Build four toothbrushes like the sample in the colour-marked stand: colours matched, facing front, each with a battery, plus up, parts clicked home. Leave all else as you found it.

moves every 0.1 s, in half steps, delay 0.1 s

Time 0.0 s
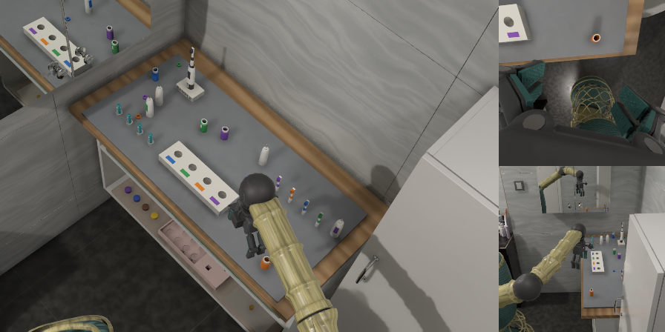C555 R545858436499600499541500409112e586812324

hold
R500496500
R500488500e500488500
R500476500e500474500
R497464499e500464500
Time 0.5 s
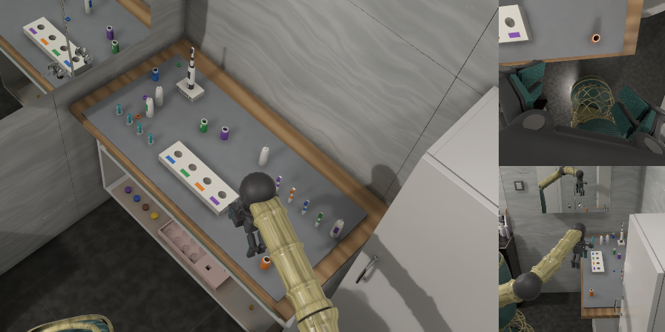C555 R545855437499600499541500409112e586809324

R497454499e500460500
R500448500e498454501
R500452500e498454501
R500458500e500458500
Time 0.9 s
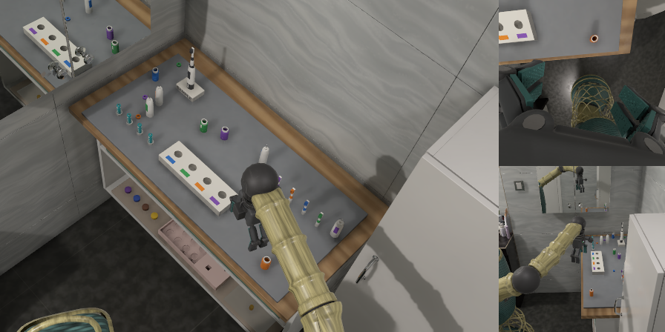C555 R545846436499600499541500409112e586802324

R500460500e500460500
R500458500e500458500
R500458500e500458500
R500458500e500458500
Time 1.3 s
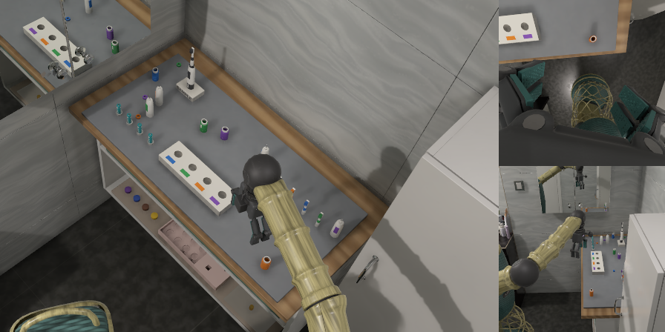C555 R545835436499600499541500409112e586790324

R500460500e500460500
R500460500e500460500
R500462500e500460500
R500460500e500460500
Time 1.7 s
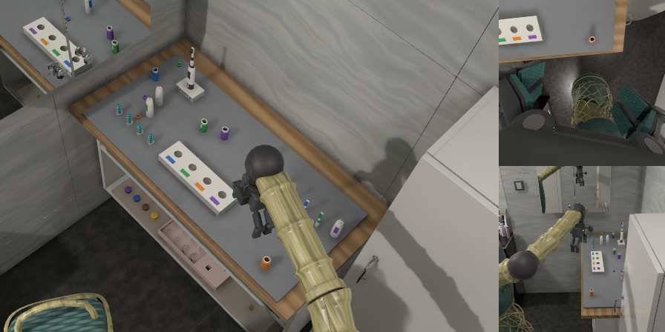C555 R545827436499600499541500409112e586782324

R498462501e500462500
R498462501e500462500
R500462500e500462500
R500468500e502464499
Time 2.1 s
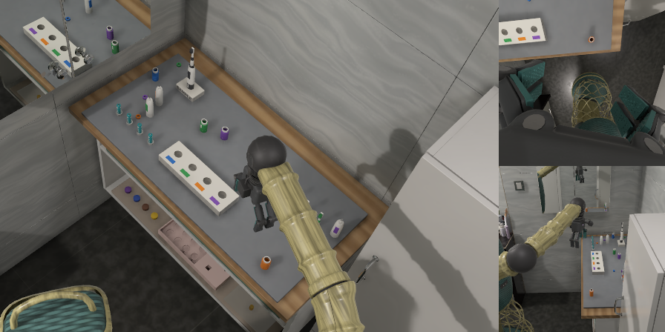C555 R545818437499600499541500409112e586773324

R500480500e504472500
hold
hold
hold
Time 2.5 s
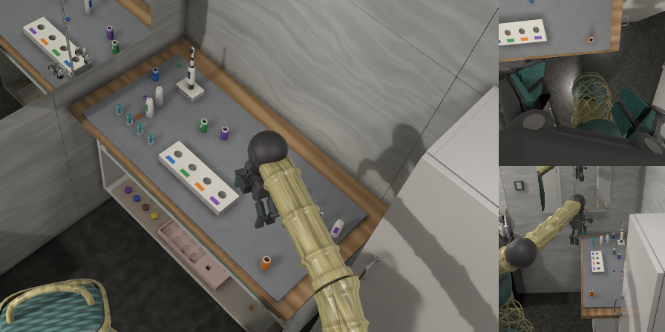C555 R545816437499600499541500409112e586769324

hold
hold
hold
Re485472492
Re470446486
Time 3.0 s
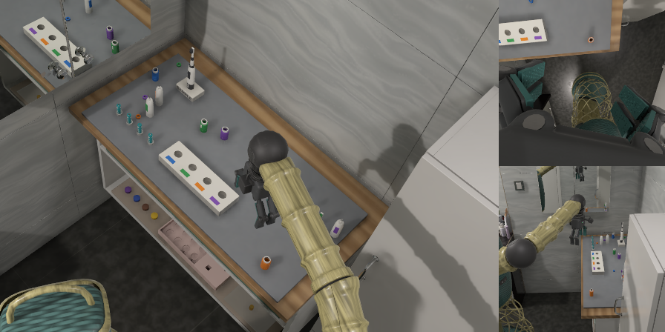C555 R545816437499600499541500409112e586770324

R497496499e465440484
Re464442487
Re461444489
Re459446490
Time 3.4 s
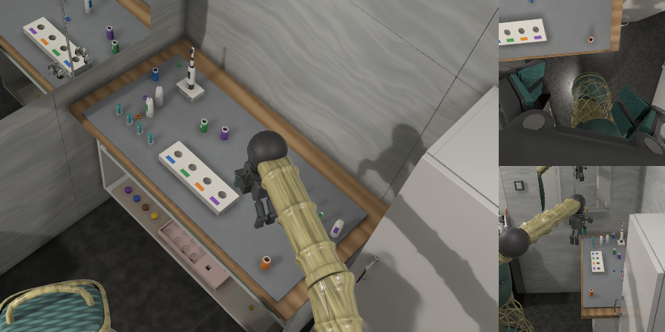C555 R545816437499600499541499409112e577755321

Re457448491
Re453450492
Re453452495
Re451454496
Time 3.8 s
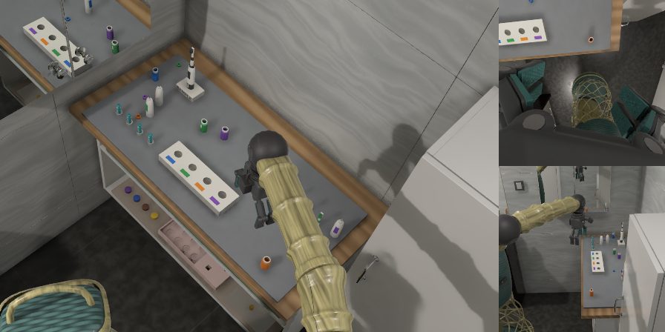C555 R545816436499600499541500409112e570746319

Re459464499
hold
hold
hold
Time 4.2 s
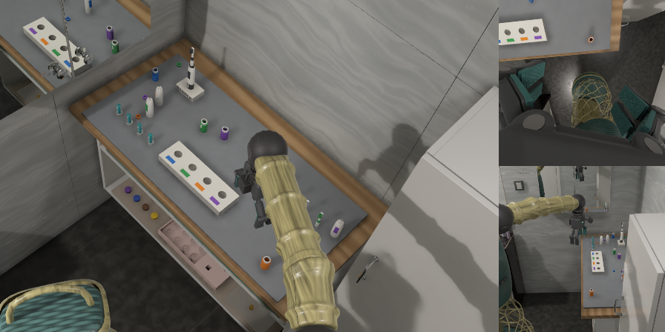C555 R545816437499600499541500409112e562739319

hold
hold
R501480493
R505464479500502500500
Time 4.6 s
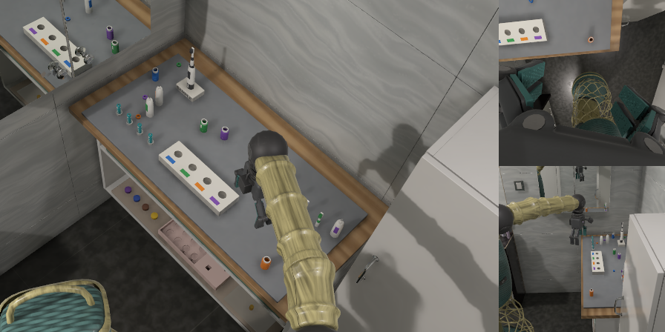C555 R545816437499600499541500409112e562739319

R514470444500506500500e505476444
R521492409500508500500e516472413
R528510391500512500500e524478398
R531522390500514500500e523484396
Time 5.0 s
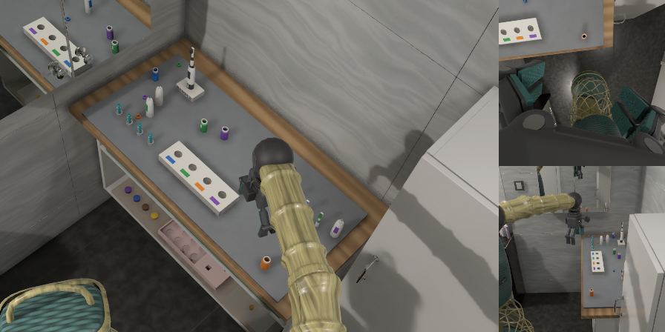C555 R548811425500600500538500407112e563735307

R529530391500514500500e520490400
R528530391498514501500e519492401
R528530391498514501500e515496402
R530532392499514498500e512500401
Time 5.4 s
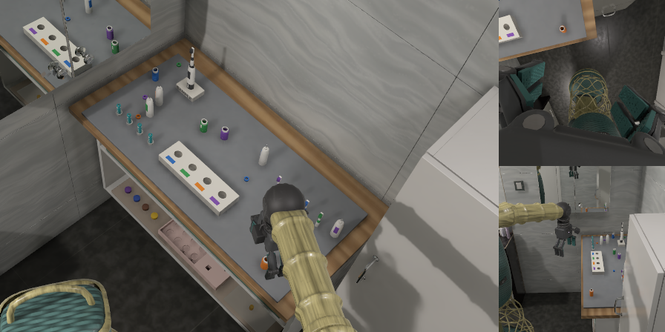C555 R554817401500600500528500404112e568732284

R528532393499514498500e510502401
R527530394498512501500e506506402
R524528402498510501500e504510408
R523524414498510501500e503512418
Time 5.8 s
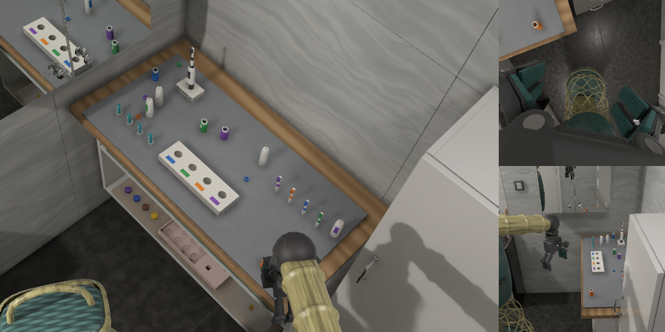C555 R560824377500600501518501402112e570733262

R517518437
R510512459497504499500
R504506482
hold
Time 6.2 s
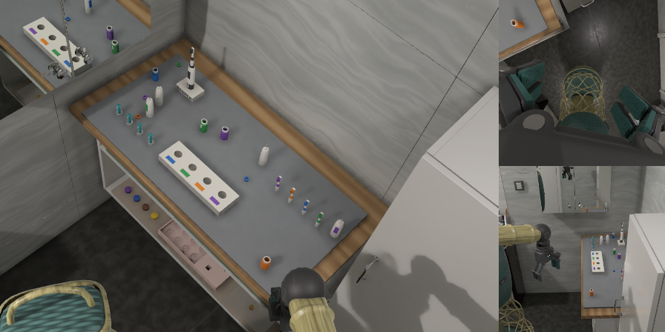C555 R564828362500600500512500401112e571735247

hold
R500500500
hold
B500500503
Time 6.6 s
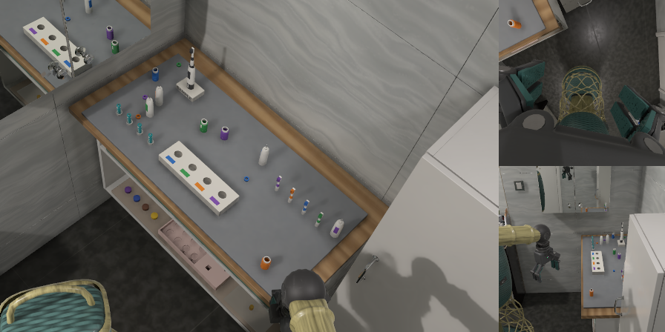C555 R564828362500600500512500401112e571735247

B500500507
B500500513
B500500518
B500500524
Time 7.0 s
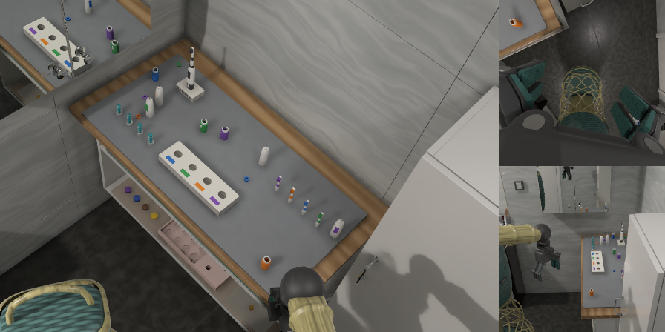C555 R563828364500600500514500401112e572735249

R499500503 B500500529
B500500533
B500500538
B500500543
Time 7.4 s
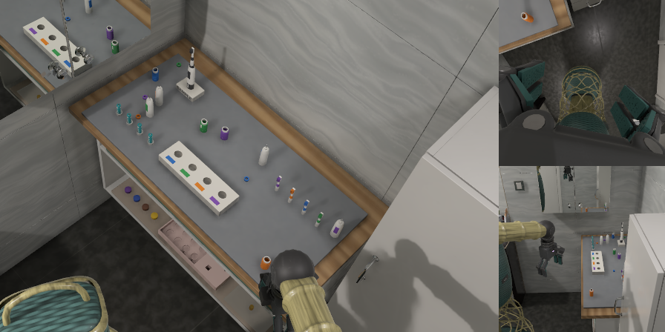C555 R558828375500600500524500403112e578735264

R498500501 B500500547
B500500551
B500500556
B500500560
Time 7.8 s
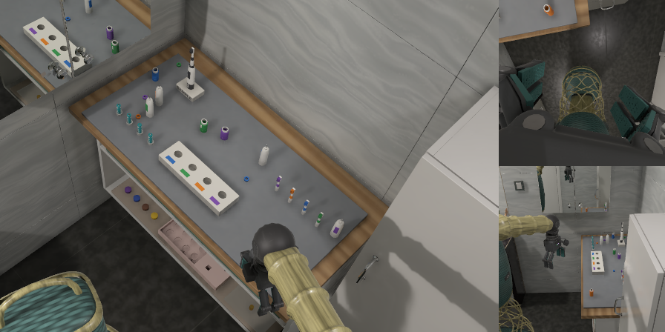C555 R548828389500600500536500407112e583735279

B500500564
R498500501 B500500567
B500500570
R498500501500498500500 B500500573
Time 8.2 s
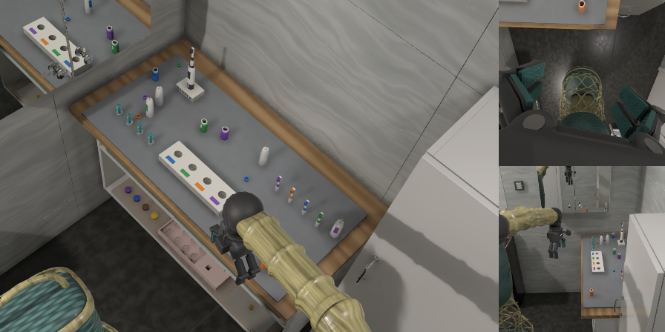C555 R531828407500600500553500415112e586735306

B500500575
R498498501 B500500578
B500500580
B500500582
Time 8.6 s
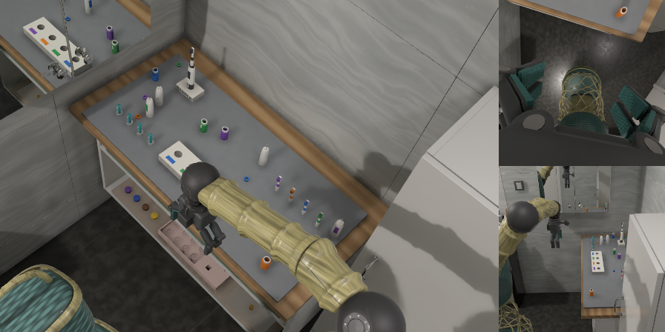C555 R507828423500600500572500430112e584735337

B500500584
B500500585
B500500585
B500500585
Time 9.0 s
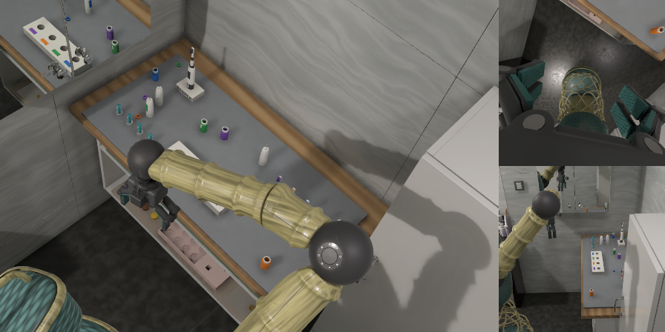C555 R477828434500600500587500451112e573735371

B500500586
B500500586
B500500585
B500500584
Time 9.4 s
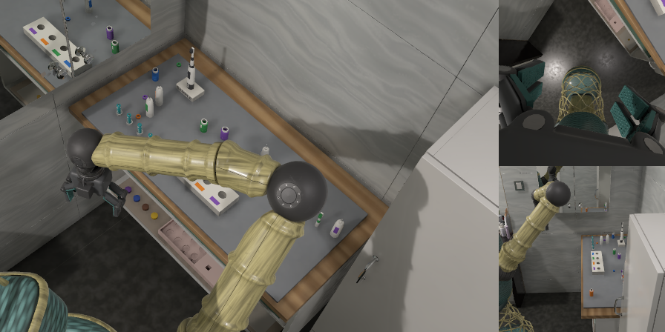C555 R444828438500600500597499475112e553735401

B500500583
B500500582
B500500580
B500500577
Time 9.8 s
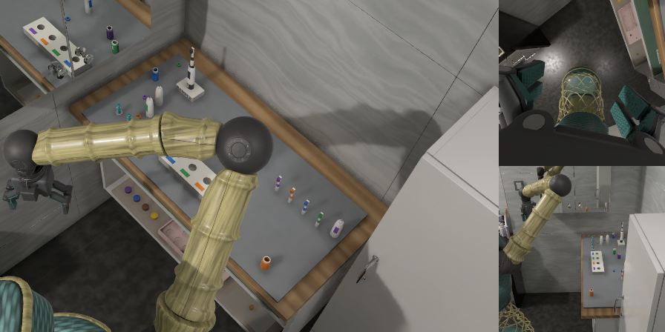C555 R412828432501600500600499500112e526735424

B500500575
B500500573
B500500570
B500500566
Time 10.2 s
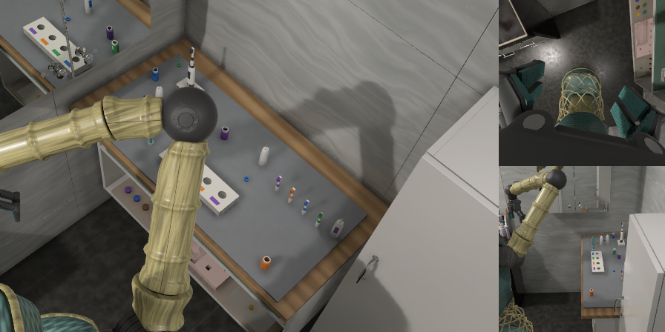C555 R385828421501600500597499523112e498735439

B500500563
B500500559
R500500500 B500500555
B500500551
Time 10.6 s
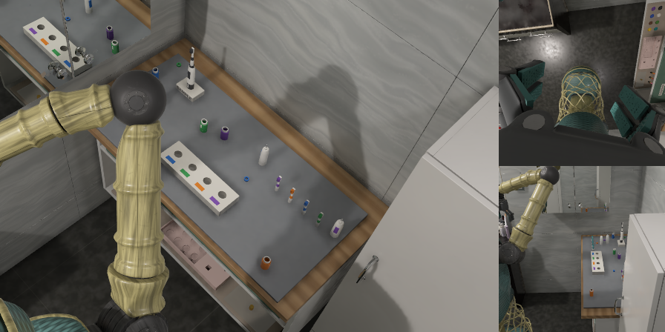C555 R365828406501600500591499542112e473735446

B500500547
B500500542
B500500537
B500500532
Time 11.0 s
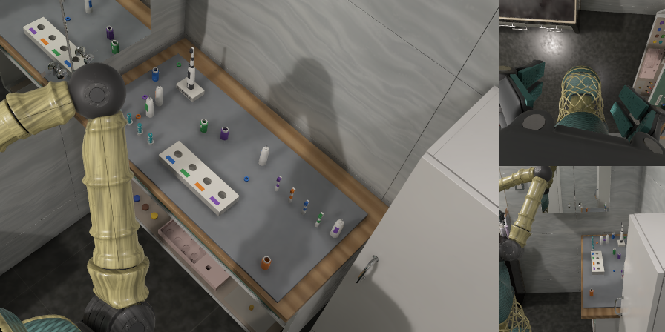C555 R352828393501600500584499554112e453735449

R503500501 B500500527
B500500522
B500500517
B500500512
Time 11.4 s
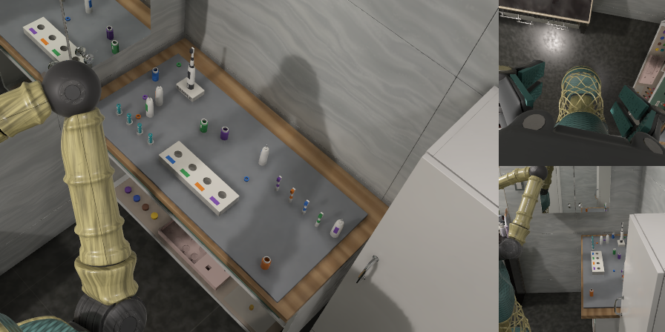C555 R345828385500600500579499561112e441735449

B500500506
B501500501
B503500494
B506500487
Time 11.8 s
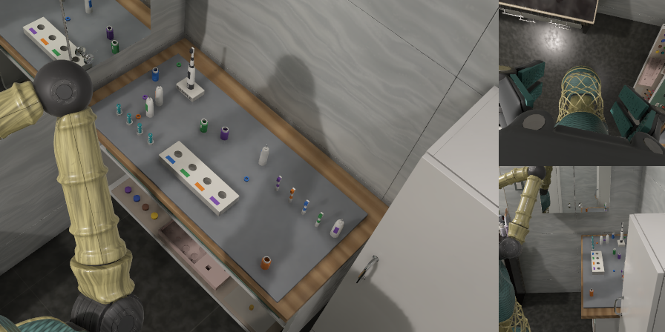C555 R344828383500600500578500563112e438735449

R500500500500502500500 B510500479
R501500502 B514500472
B517499465
B520499459
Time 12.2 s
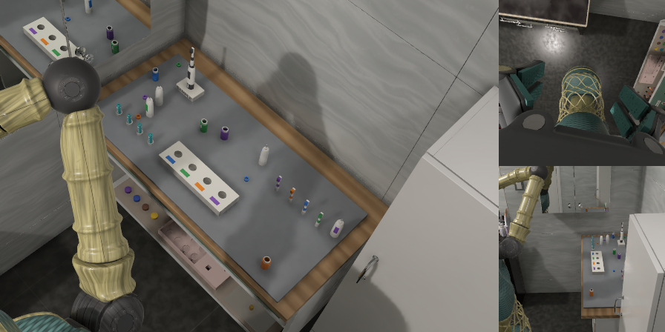C555 R345828393500600500582499557112e445735452

R501500502 B523499454
B527499448
B530498441
B532498436
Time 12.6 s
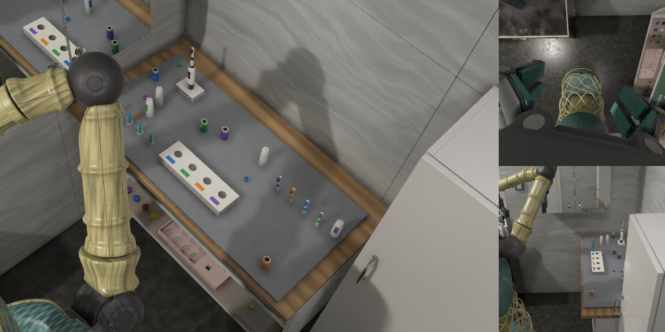C555 R349828411500600500589500546112e455735457

B533498434
B536498429
R500500500 B538497425
B539497422
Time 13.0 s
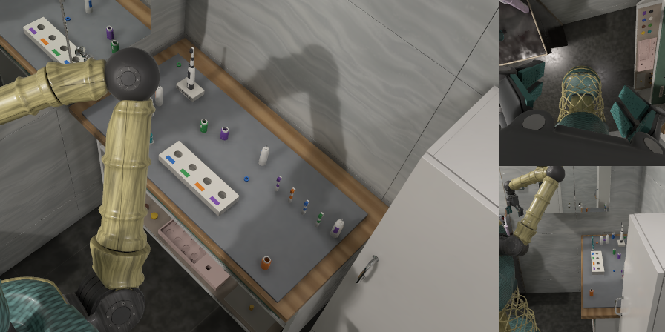C555 R361828438500600500596500527112e473735462

B540497421
B541497419
B542497418
B542496417
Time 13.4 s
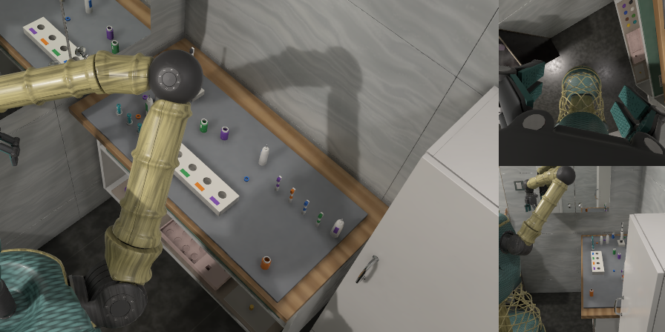C555 R381828468500600500600500502112e496735463

B541496417
B541496419
B540497422
B539497424
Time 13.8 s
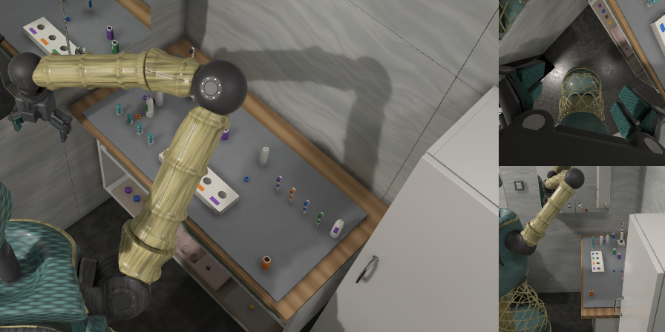C555 R410828492500600500597500477112e520735458

B538497424
B537497428
B534497433
B532497437
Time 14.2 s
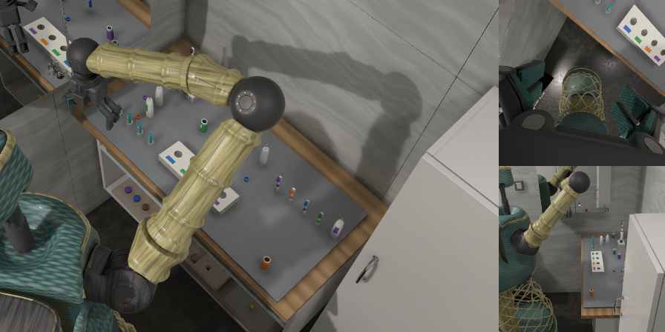C555 R440828507500600500589500455112e539735448

B530498443
B527498448
R498500501 B524498452
B521498459
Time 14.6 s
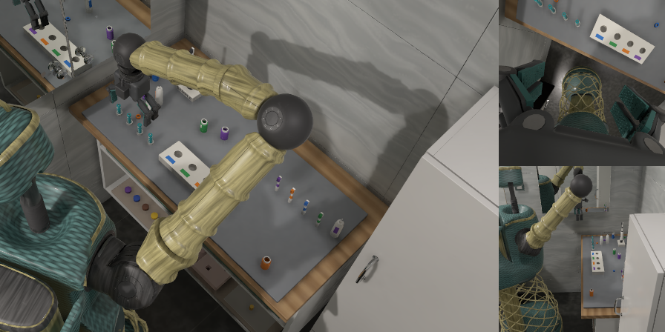C555 R466829514500600500580500439112e552735438

B517498466
B514499473
B511499479
B507499485
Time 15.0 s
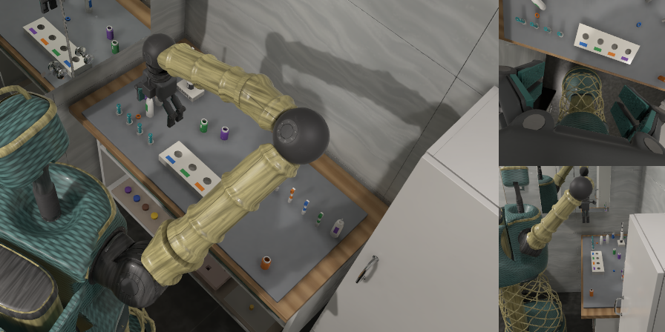C555 R481828515500600500572500431112e559735431

R496500500 B503499492
R496498500
hold
hold
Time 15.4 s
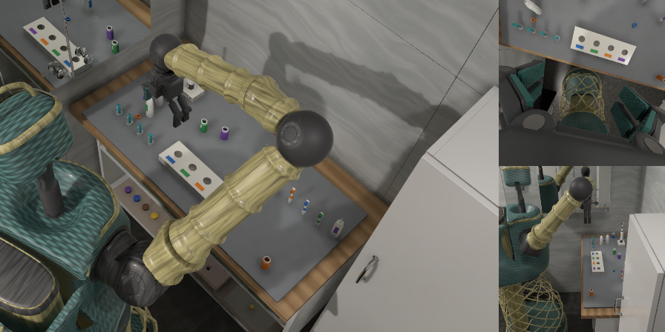C555 R485828516500600500571500429112e561735429

R501498502500500500460 B500500500
R504484507500500500460
R509478518500500500460
R523512540500502500460
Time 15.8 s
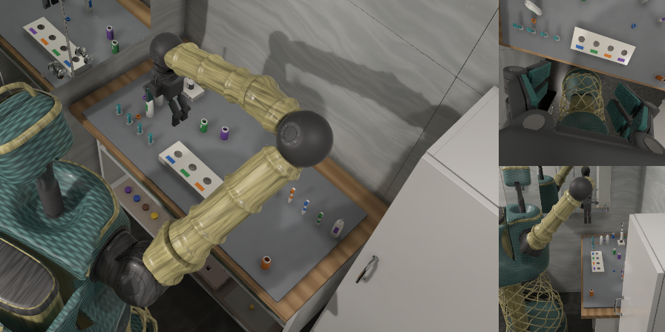C555 R485826517500600500571500429075e561735429

R536556562500502500478
R540582574500502500500e507532562
R539590572500502500500e503534563
R538588566502504499500
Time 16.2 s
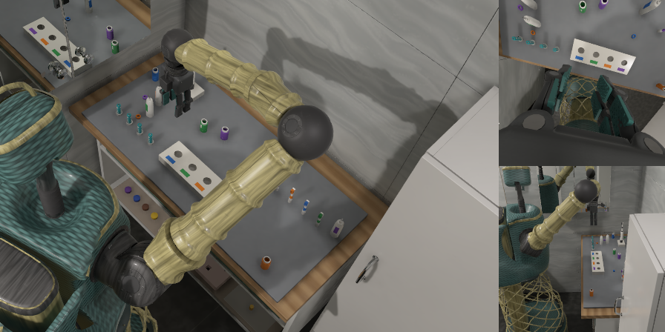C555 R493838530500600499570499428046e562742442

R538588566
R539592568502504499500
R539592568e502546562
R536590565502502499500e500548561
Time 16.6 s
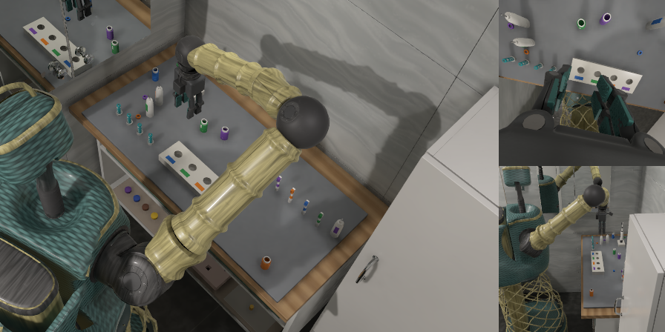C555 R500856543500600499568499426046e564750452

R536590565502504499500e502552560
R537594564e502556560
R536596560503502501500e500558556
R529590552503502501500
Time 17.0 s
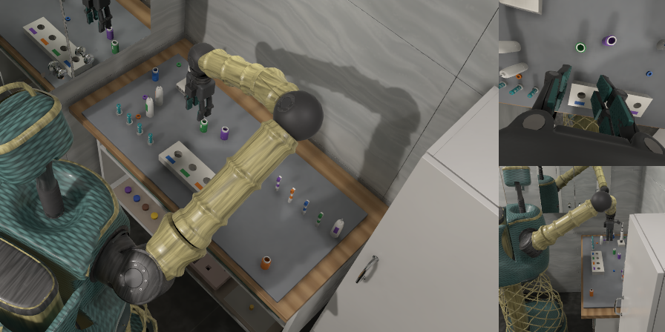C555 R509876557500600499566499425046e564762466

R523582540502502499500
R513564525
R505544511
R501520502
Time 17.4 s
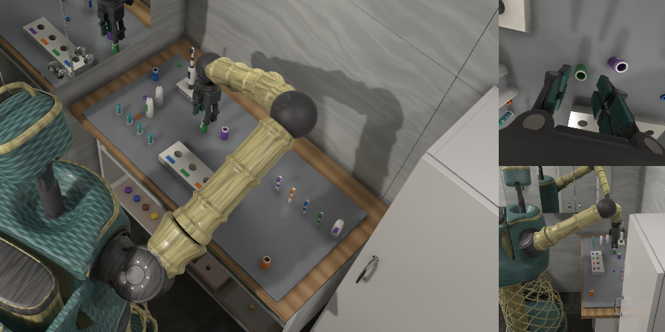C555 R514893566500600499565499424046e564773476

hold
hold
R500500500
R500502500
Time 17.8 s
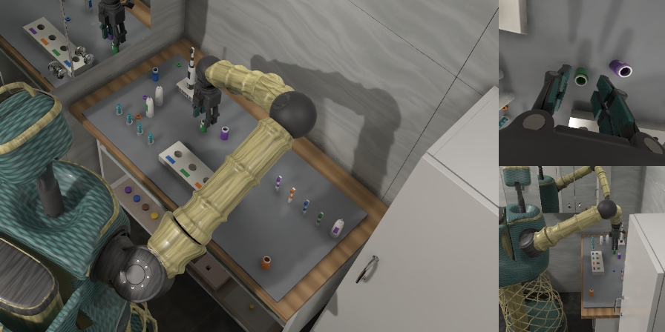C555 R514896566500600500565500424046e564775477

R498512501
R498524501
R498532501
R498534501
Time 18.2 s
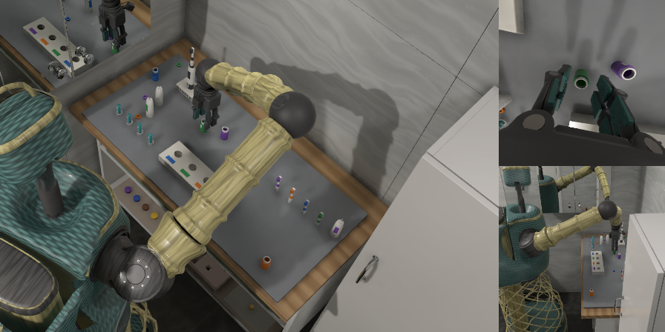C555 R514900566500600500565500424046e564776478

R498528501e495508512
R498518501
hold
R499502498
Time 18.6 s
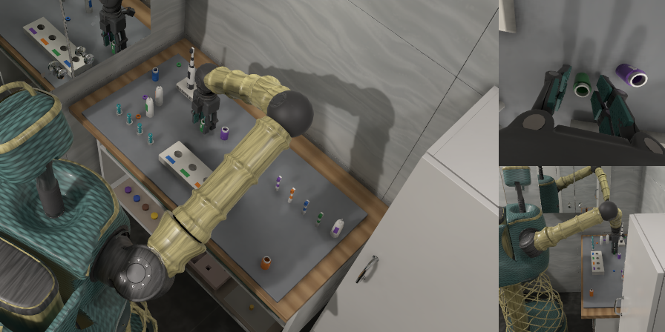C555 R513905567500600500565500424046e563779480

hold
R500500500
R500500500500500500460
R500500500500500500460
R500500500500500500460
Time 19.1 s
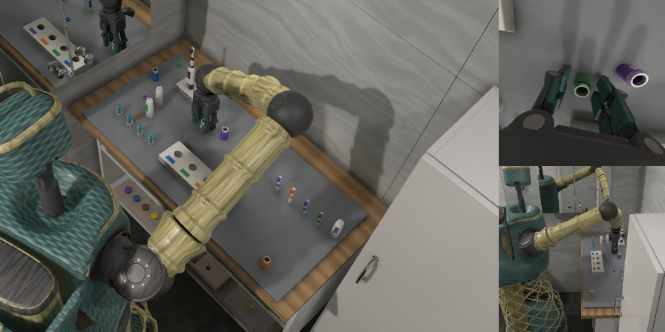C555 R514905566500600500565500424041e563779480

R500498500500500500468
hold
hold
R499496498
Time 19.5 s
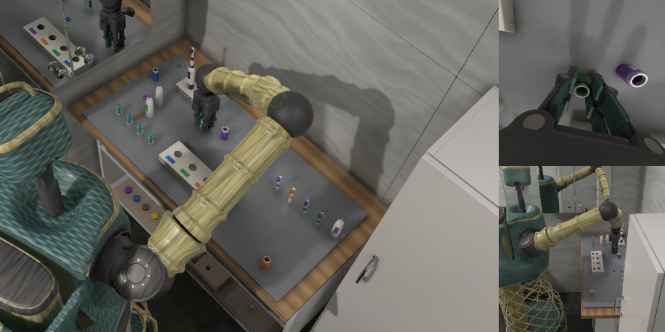C555 R514905566500600500565500424024e563779480

R498478496
R497458486500498500500
R491446451500496500500
R487446417500496500500
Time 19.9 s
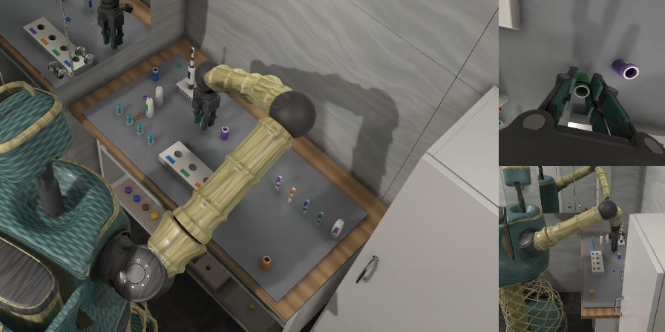C555 R513899564500600500566500425024e564776478

R483454396500494500500e519442432
R482466390500494500500e516446431
R480476387498494501500e517454433
R480484387498494501500
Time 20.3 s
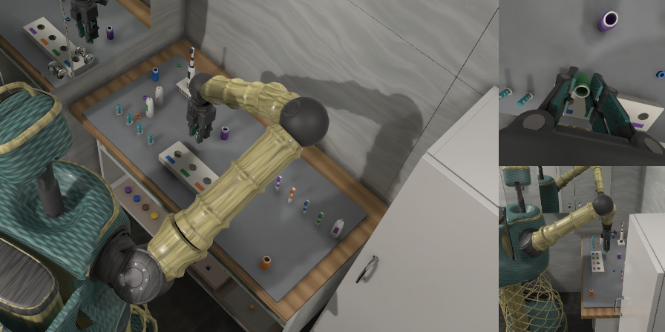C555 R510890541500600502569501427024e568764463

R484504398497494499500
R488524419
R492538454496498502500
R496538484
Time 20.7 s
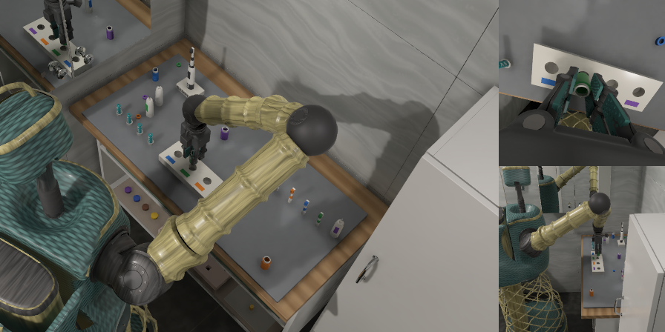C555 R507892521500600501571500430024e571758453

R499524498
hold
hold
hold
